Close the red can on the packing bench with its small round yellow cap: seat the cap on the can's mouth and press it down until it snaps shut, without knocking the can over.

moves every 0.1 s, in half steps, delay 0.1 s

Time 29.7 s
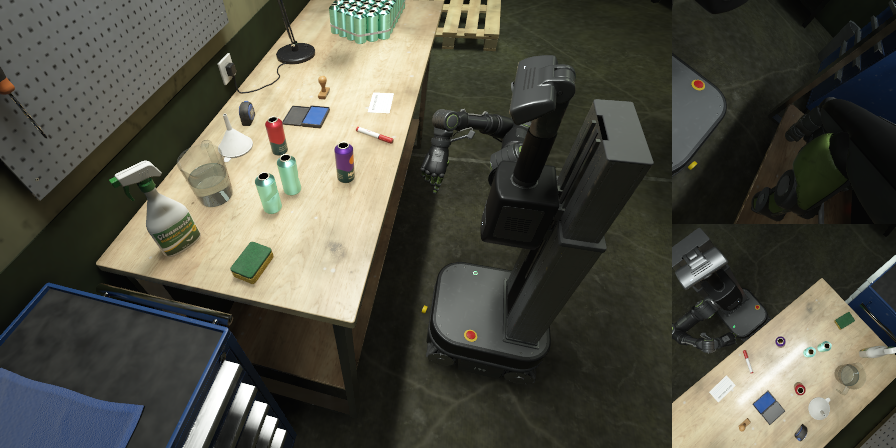C549 R567742500503600508464509407045t516508614i517589612m506550571r488547564l474544558e640722539

R499538497e502540501
R499542497e500544500
R498540499e500542500
R500538500e500540500
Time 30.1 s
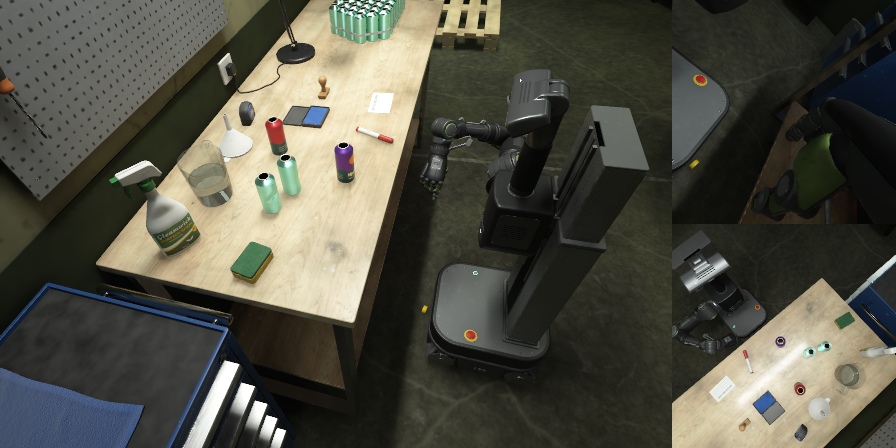C549 R567750500503600508464509407045t516508614i517589612m506550571r488547564l474544558e640730539

R500542500e503542499
R499542497e503544499
R499540497e501540498
R498534499e500536500
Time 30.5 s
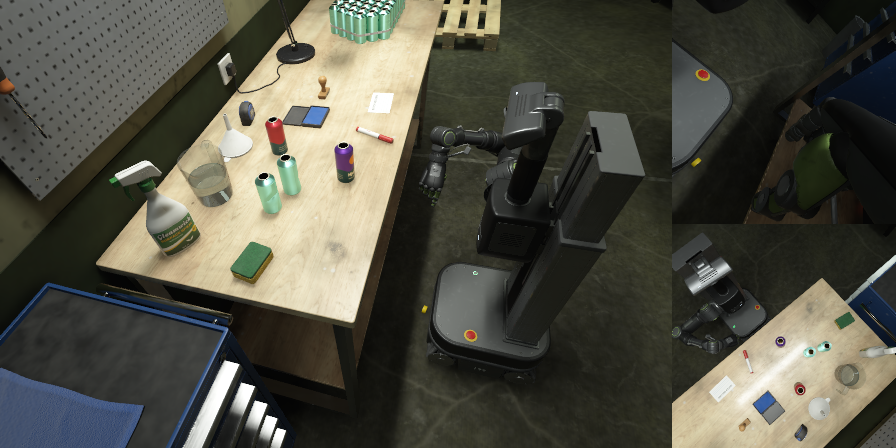C549 R567758500503600508464509407045t516508614i517589612m506550571r488547564l474544558e640738539

R500532500e500534500
R500534500e500538500
R501536498e500540500
R498532499e499538502
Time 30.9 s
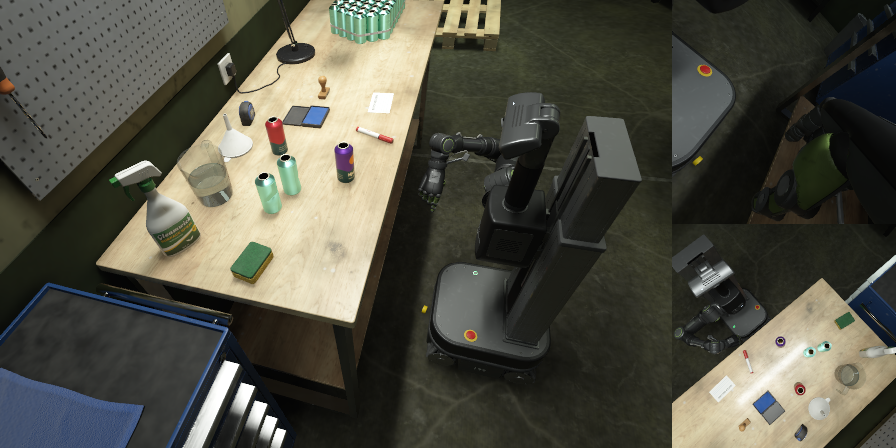C549 R567765500503600508464509407045t516508614i517589612m506550571r488547564l474544558e640745539

R498524499e496532502
R498516499e499522502
R499510497e499514502
Re502504501
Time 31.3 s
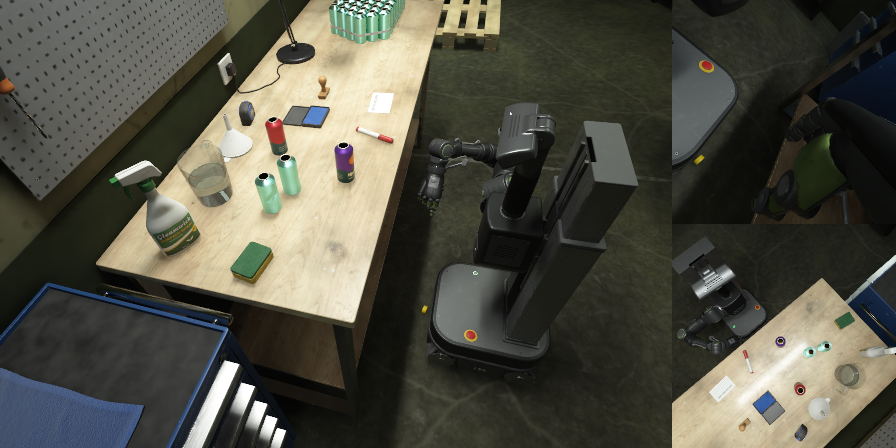C549 R567770500503600508464509407045t516508614i517589612m506550571r488547564l474544558e639752539

hold
R500500500
hold
hold
hold
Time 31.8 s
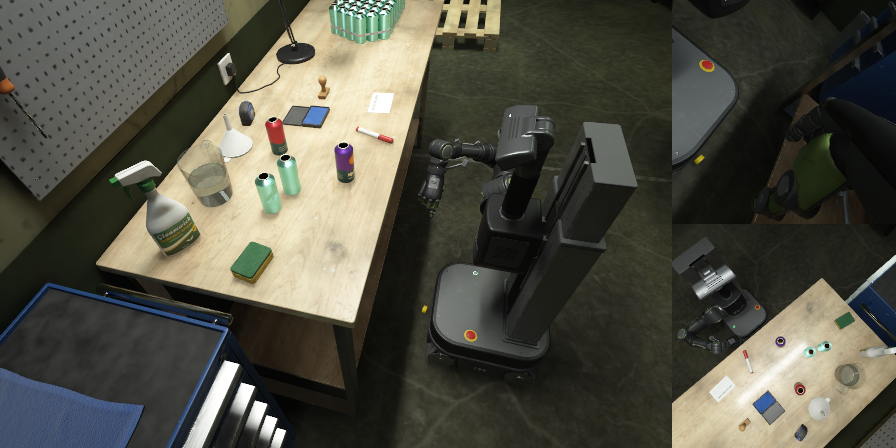C549 R567771500503600508464509407045t516508614i517589612m506550571r488547564l474544558e639752539

R498504499
R498512499e500514500
R499522497e500526500
R501532498e500536500
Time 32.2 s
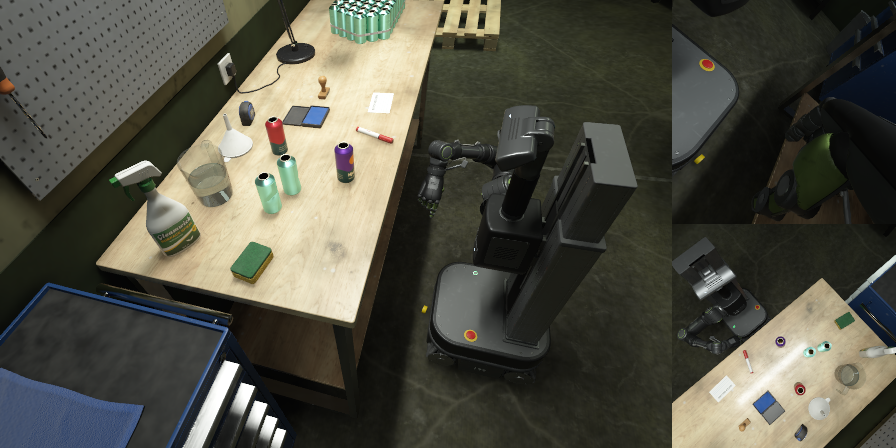C549 R567772500503600508464509407045t516508614i517589612m506550571r488547564l474544558e639753539

R500540500e503542499
R500548500e504546498
R498550499e504546498
R499546497e504542498
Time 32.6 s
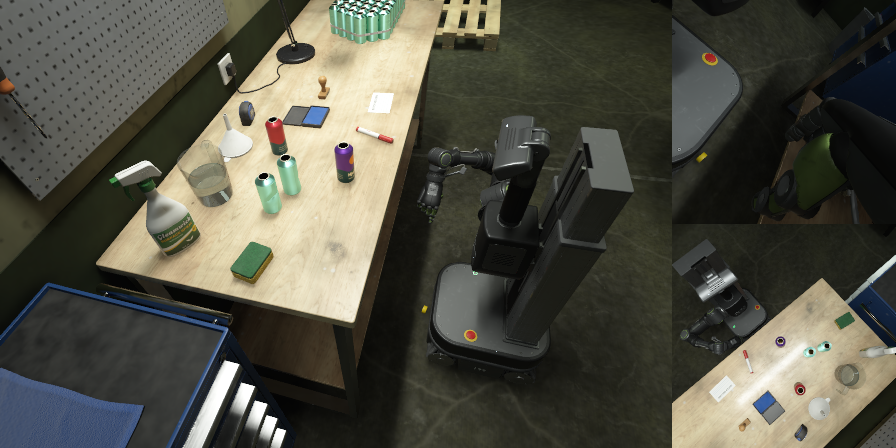C549 R567781500503600508464509407045t516508614i517589612m506550571r488547564l474544558e640761539

R499540497e503538499
R500538500e503538499
R500540500e502540501
R500542500e500546500
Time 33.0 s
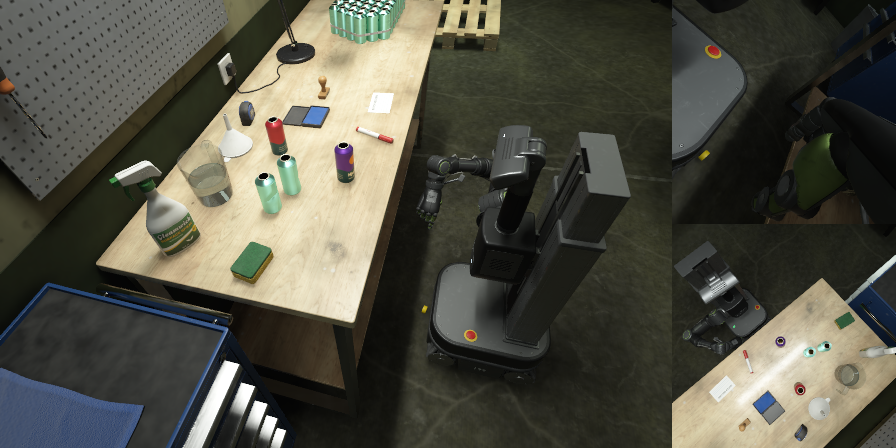C549 R567789500503600508464509407045t516508614i517589612m506550571r488547564l474544558e640769539

R498544499e500546500
R498540499e500544500
R498538499e500540500
R501538498e503538499
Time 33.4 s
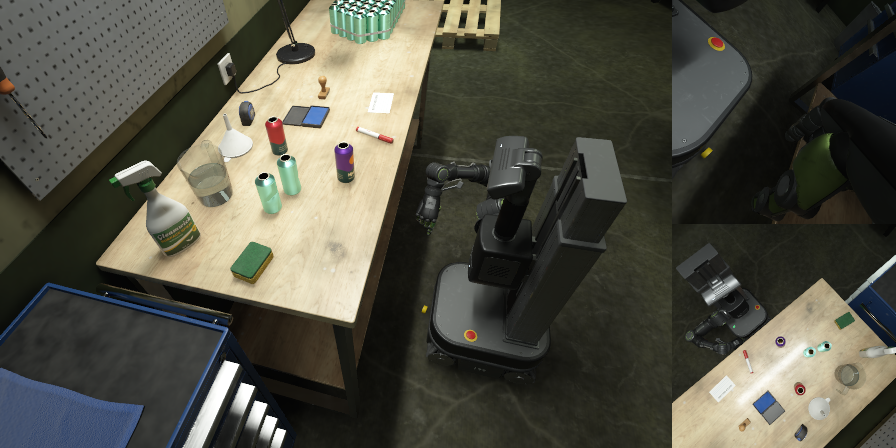C549 R567798500503600508464509407045t516508614i517589612m506550571r488547564l474544558e640777539

R501540498e503540499
R500540500e503542499
R498536499e500540500
R498534499e500536500
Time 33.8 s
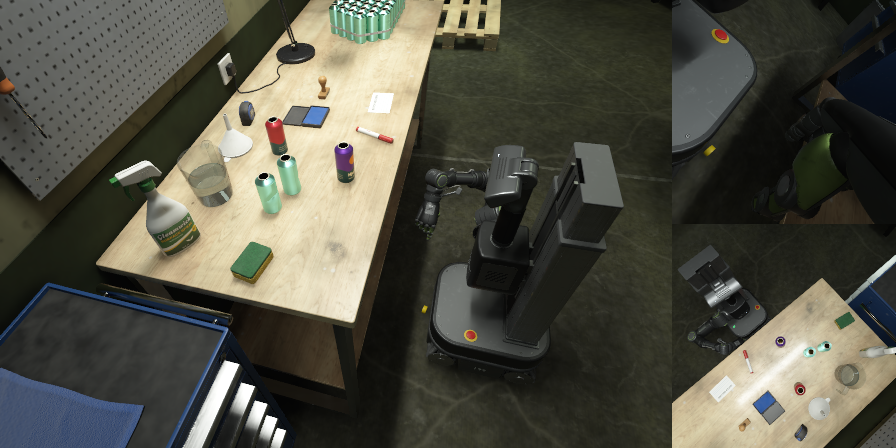C549 R567806500503600508464509407045t516508614i517589612m506550571r488547564l474544558e640785539

R500532500e500534500
R500536500e503536499
R500534500e502536501
R499538497e500540500
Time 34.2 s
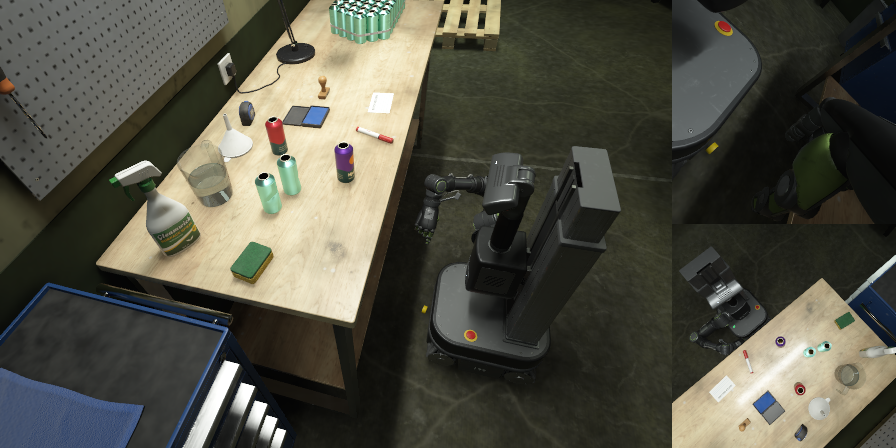C549 R567813500503600508464509407045t516508614i517589612m506550571r488547564l474544558e640792539

R499538497e500540500
R500538500e503540499
R500538500e503538499
R500536500e502538501
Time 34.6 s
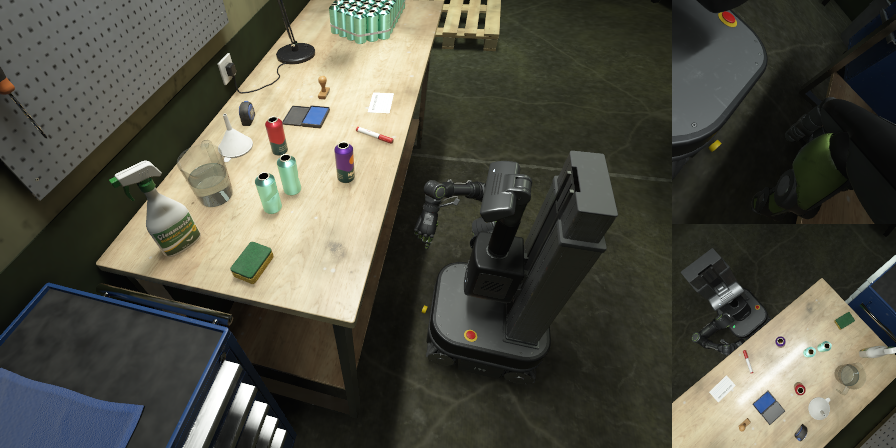C549 R567820500503600508464509407045t516508614i517589612m506550571r488547564l474544558e640800539

R498540499e500542500
R500536500e500540500
R500536500e500538500
R501538498e502540501
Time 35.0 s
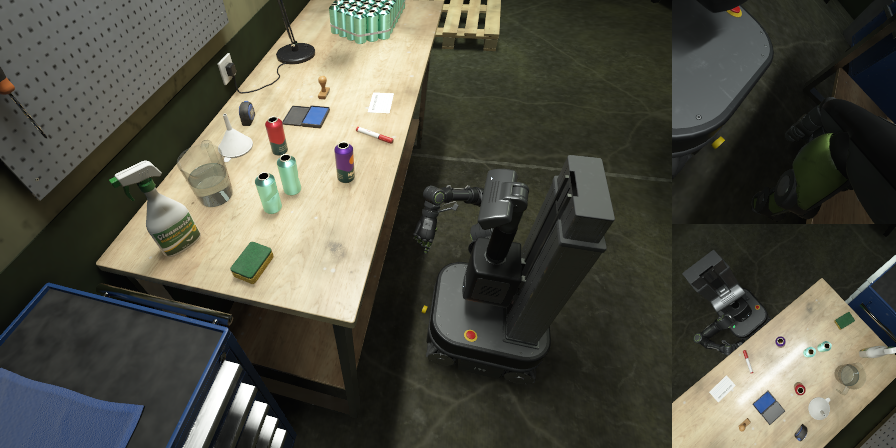C549 R567828500503600508464509407045t516508614i517589612m506550571r488547564l474544558e640808539

R498538499e499544502
R498530499e496540502
R498520499e496528502
R501510498e499514502
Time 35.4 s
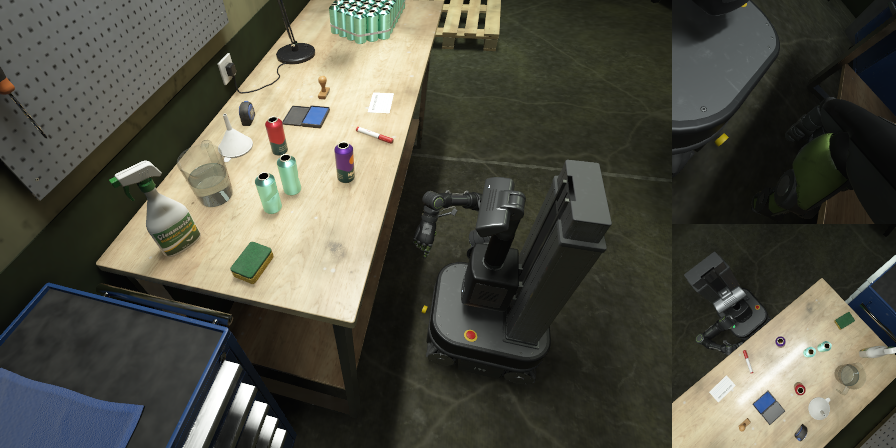C549 R567835500503600508464509407045t516508614i517589612m506550571r488547564l474544558e640816539

R500504500
hold
hold
hold
R499510494499502497500i499498500
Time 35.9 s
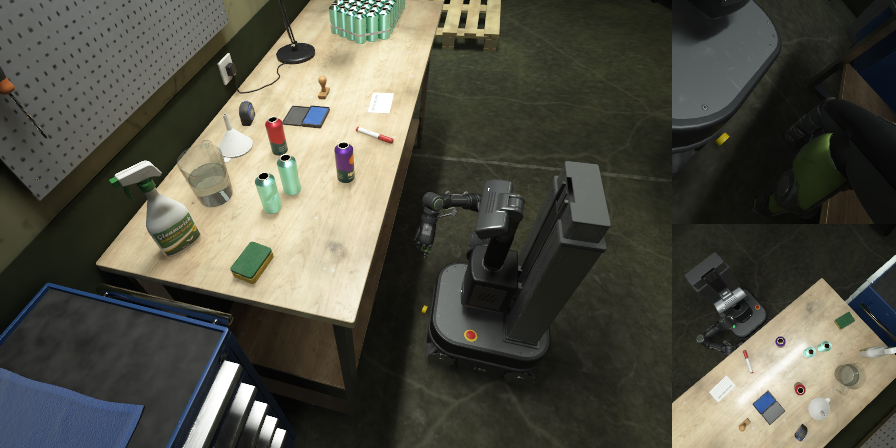C549 R567836500503600508464509407045t516508614i517589612m506550571r488547564l474544558e639817539

R496522488497502493500t500503500
R493538481493502488500
R491546477491504484500t500503500
R489554473487504480500t500499500i500502500
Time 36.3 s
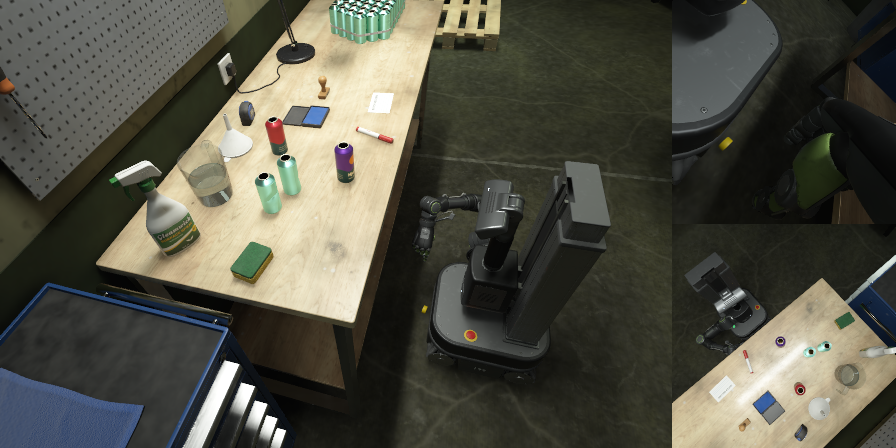C549 R566841498509599505463508407041t516510614i517584613m506550571r488547564l474544558e639816540

R488556471485506476500t500502500i500503500
R489560469483506472500
R489560466482506469500
R490560467482506469500
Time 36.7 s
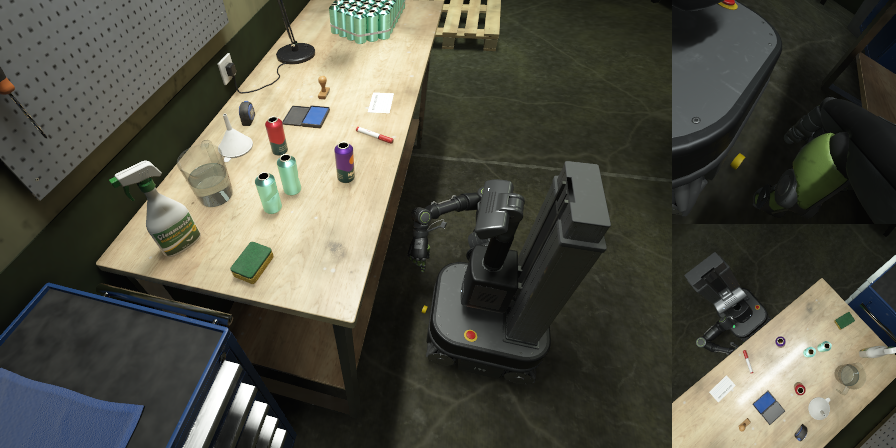C549 R564852492526596494461505408040t516512614i517585613m506550571r488547564l474544558e633811543

R489560469481506471500
R489560469482506473500
R490560467483504475500
R493560467485504476500
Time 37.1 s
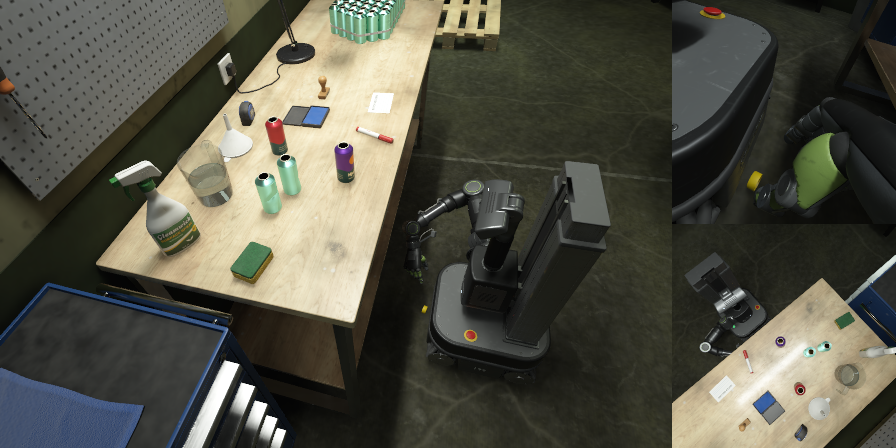C549 R563864485545587481458502409039t516513614i517585613m506550571r488547564l474544558e619802546

R494560470487504480500
R494560470491502489500
R495560471496502495500
R497560469
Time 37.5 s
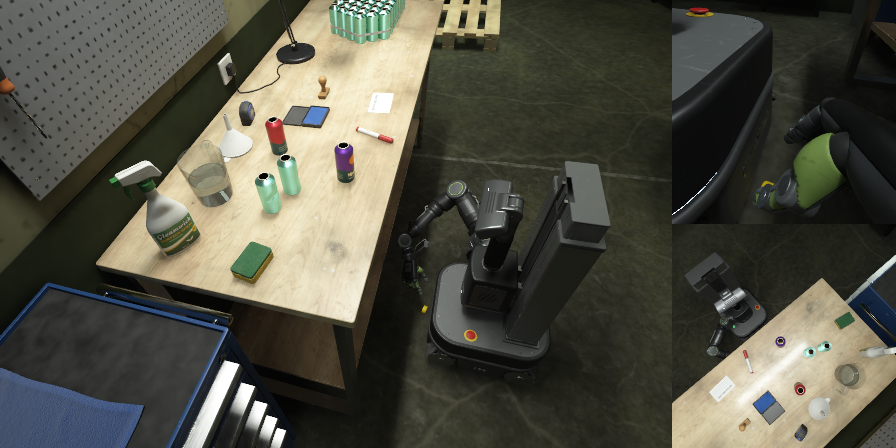C549 R562876478555579474457500410039t516513614i517585613m506550571r488547564l474544558e603800544

R497562472
R498562474499500502500
R498564477
R499558483
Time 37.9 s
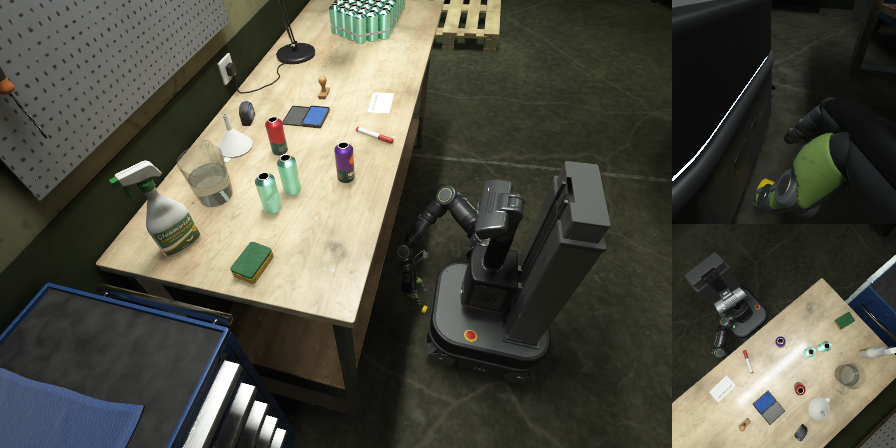C549 R562889473556579473457500410039t516513614i517585613m506550571r488547564l474544558e594804542

R500550486
R501540491
R501532496
R500520500
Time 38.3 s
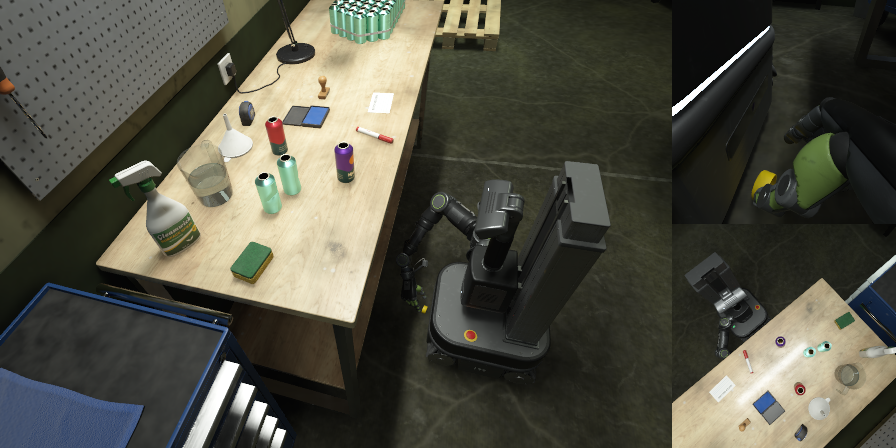C549 R562898470556579473457500410039t516513614i517585613m506550571r488547564l474544558e588810539

R500512500
hold
hold
hold
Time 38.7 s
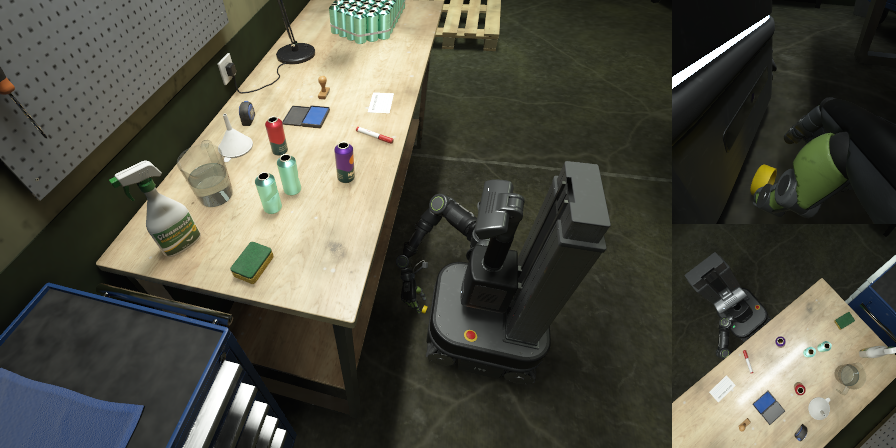C549 R562901470555579473457500410039t516513614i517585613m506550571r488547564l474544558e587811538

hold
hold
R502500501
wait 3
R508510498t500504500i500495501
R514522497
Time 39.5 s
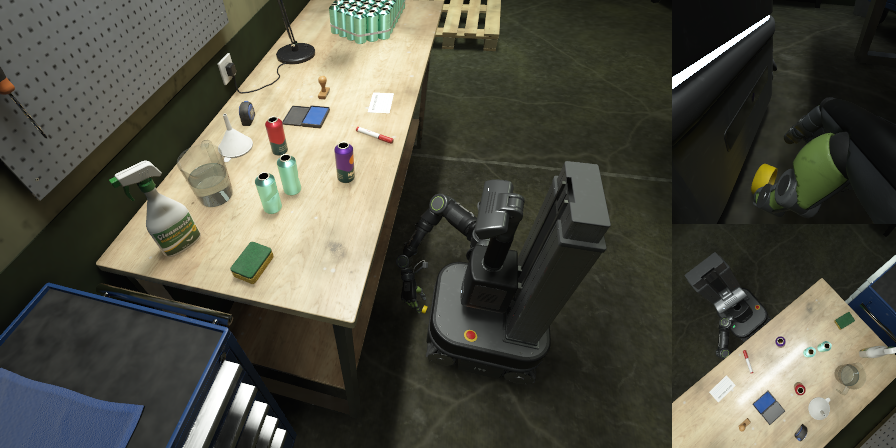C549 R562901471555579473457500410039t516513614i517585613m506550571r488547564l474544558e587811538

R518534498
R516536498t500503500i500497500
R514534497t500504500
R508526496
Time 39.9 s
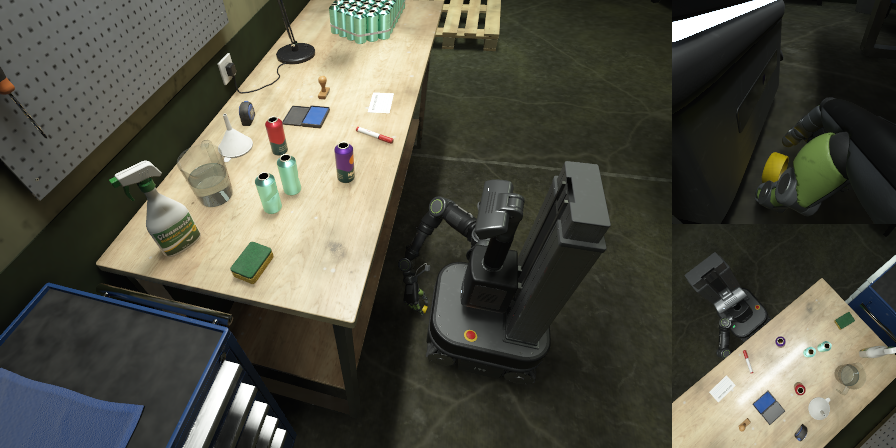C549 R565908470555579473457500410032t516517614i517580613m506550571r488547564l474544558e587815538

R504516498t500504500
R502508501t500505500
Rt500505500
R500502500t500505500i499505500
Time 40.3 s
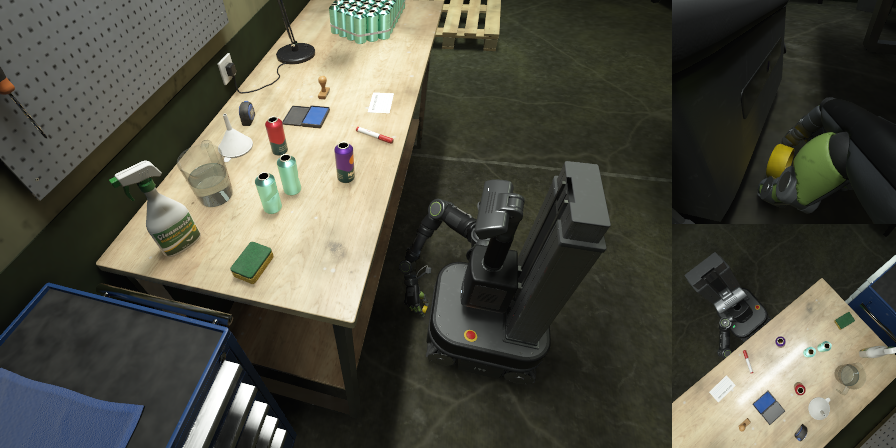C549 R566911470555579473457500410027t516522614i517579613m506550571r488547564l474544558e586817537

Rt500505500
Rt500505500
R500498500t500505500i500502500
Rt500505500
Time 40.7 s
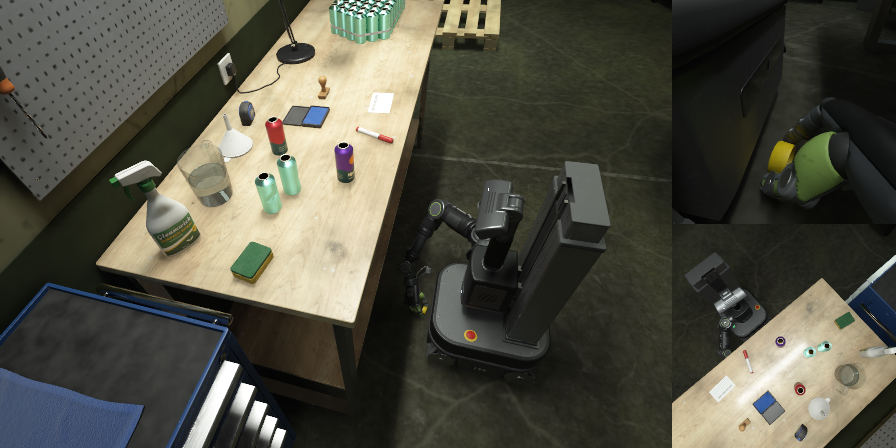C549 R566911470555579473457500410024t516527614i517584613m506550571r488547564l474544558e586817537

Rt500505500
Rt500505500
Rt500505500
Rt500505500
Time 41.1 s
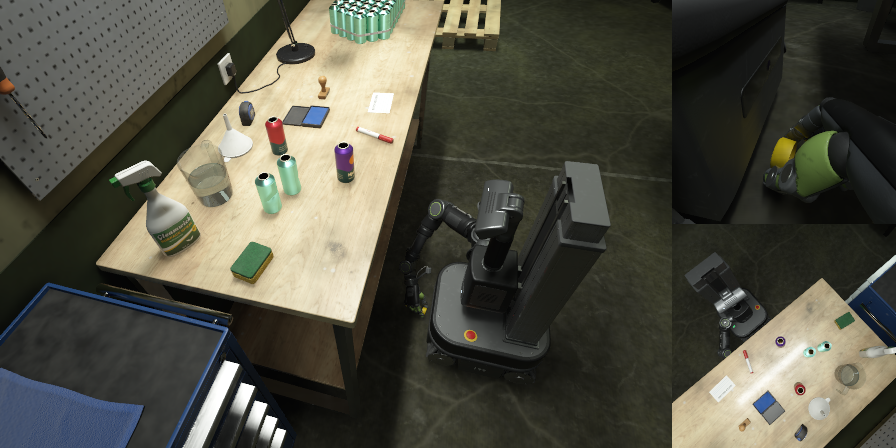C549 R566911470555579473457500410018t517533614i517585613m506550571r488547564l474544558e586817537

Rt500505500
Rt500503498i500496500
Rt500507497i500491501m500499498r500500498l500500498
Rt501511496i501487501
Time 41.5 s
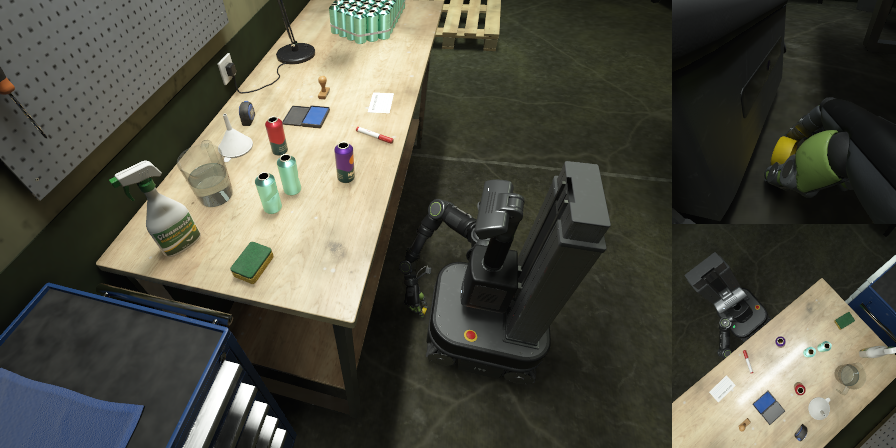C549 R566911470555579473457500410016t516535614i517584613m506550571r488547564l474544558e586817537

Rt501511496i501489500m500500497r500500498
Rt502511496m500500497r500500498l501500498
Rr500500498
Ri500494500m500500497r500500498l500500498
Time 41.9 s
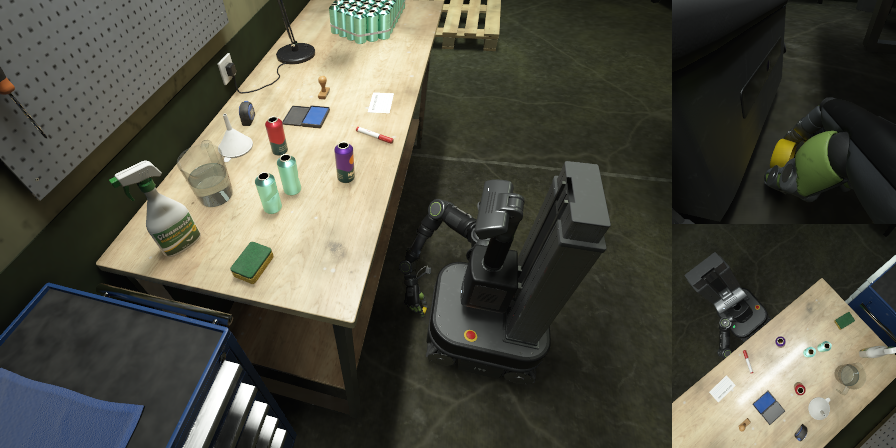C549 R566911470555579473457500410016t515533614i517580613m506550567r488547561l475544556e586817537

R499498502
R496490502m500500497r500500498l500500498
R493480503
R491464506
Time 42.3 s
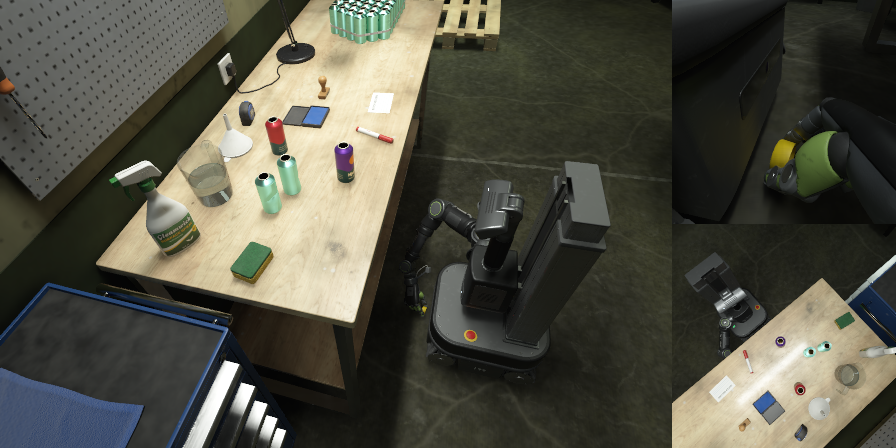C549 R565910470555579473457500410016t516532614i517579613m506550564r488547559l475544554e586817537

R489450509t503514496m500500498r500500498l500500498e517472514
R489436517e527468518
R490428522
R492424526m500500499r500501498l500501499
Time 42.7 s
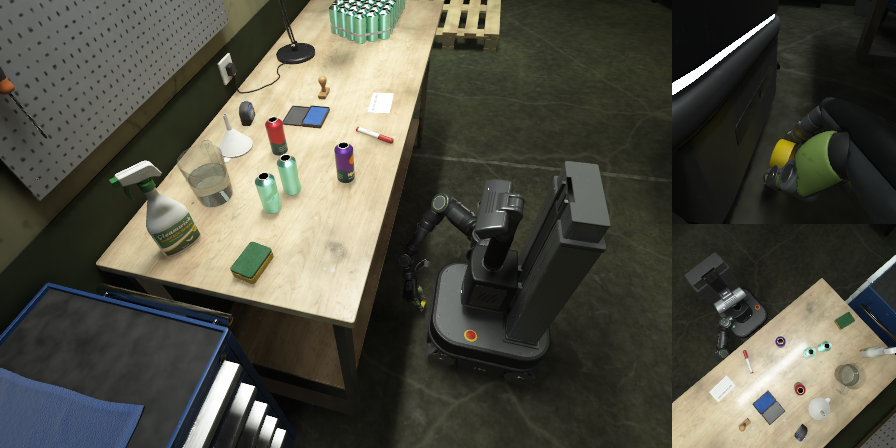C549 R563899473555579473457500410016t516532614i517579613m507550562r488547557l475544552e589812539

R494422527
R498422528
R500424529503500502500
R502424530506498509500
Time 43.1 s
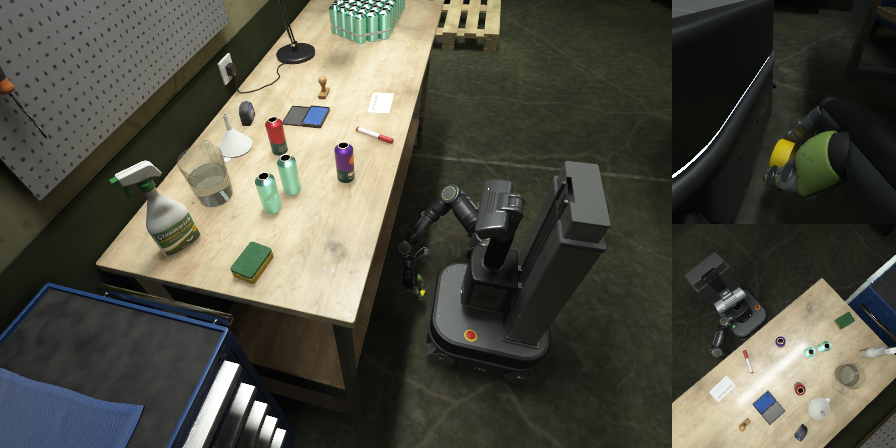C549 R563884478555579473457500410016t516532614i517580613m507550562r488548555l475545551e598804543

R503422531511496517500
R506422530514496522500
R506422530518496527500
R508424532519494529500
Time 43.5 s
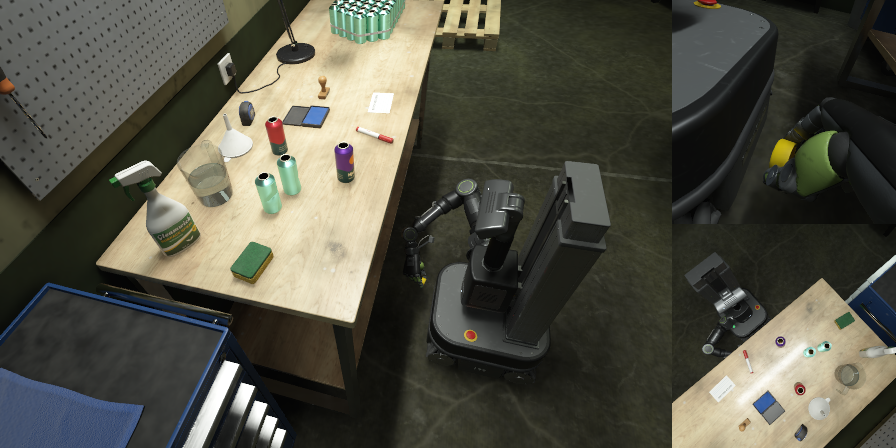C549 R563869484545587481458502409016t516533614i517580613m507550562r488548555l475545551e613800546

R508424532521494530500
R510424533521494530500
R511426534521494530500
R513426535519492529500
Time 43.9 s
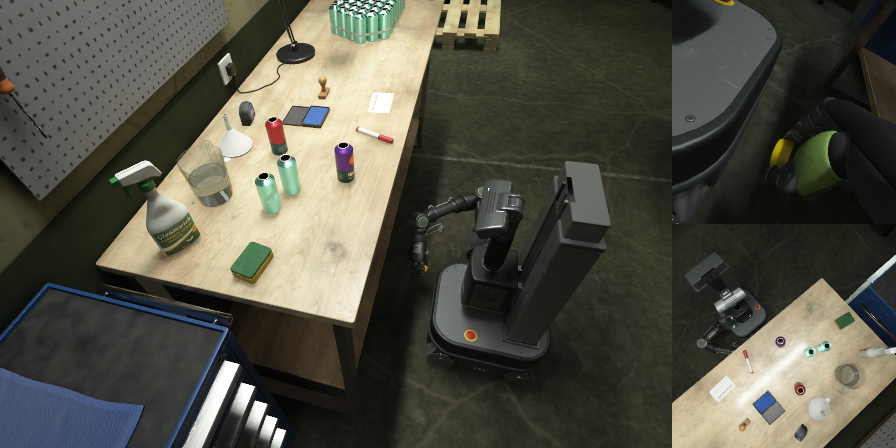C549 R564854491525597495460505408016t516533614i517580613m507550562r488548555l475545551e631810543

R513428535516494527500
R512434532514494522500
R511444527511496517500
R507460519508496510500
